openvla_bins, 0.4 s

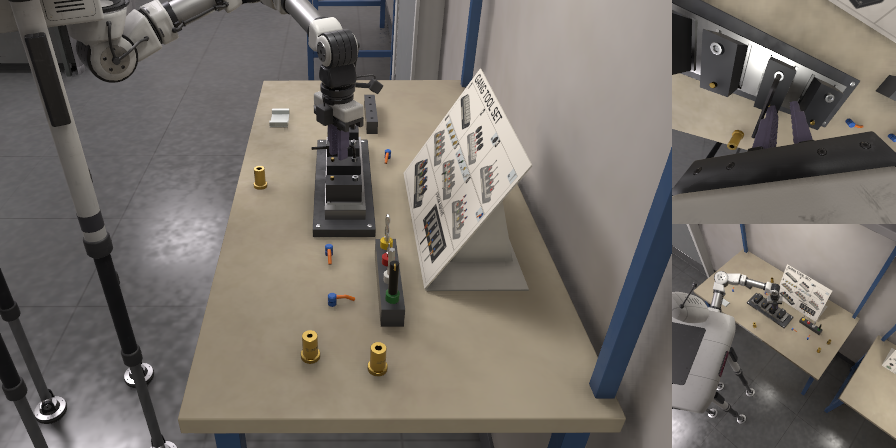R 5 -155 1305, 1 81 58, 59 46 -66, 19. Base. Camera 1610, 0 -82 -57

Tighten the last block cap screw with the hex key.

165 100 167 128 110 116 44 128 128 128
